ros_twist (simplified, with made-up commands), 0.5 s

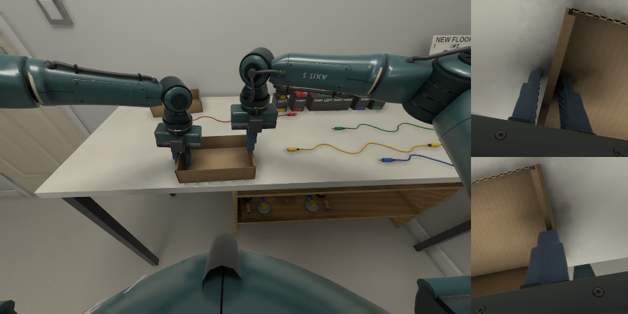R 475 -69 915, 1 0 -100, 1 -100 0, 0. L 470 136 867, 0 14 -99, 2 -99 -14, 21. Base. Camera 110 -4 1224, 72 -4 -69, -6 -100 0

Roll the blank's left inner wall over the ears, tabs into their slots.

right_twist: {linear: {x: 0.000, y: 0.000, z: 0.000}, angular: {x: 0.00, y: 0.00, z: 0.00}}
right_gripper: {position: 0.000}
left_twist: {linear: {x: 0.000, y: 0.000, z: 0.031}, angular: {x: -0.03, y: 0.00, z: 0.00}}
left_gripper: {position: 0.030}
cmd_vel: {linear: {x: 0.000, y: 0.000}, angular: {z: 0.000}}
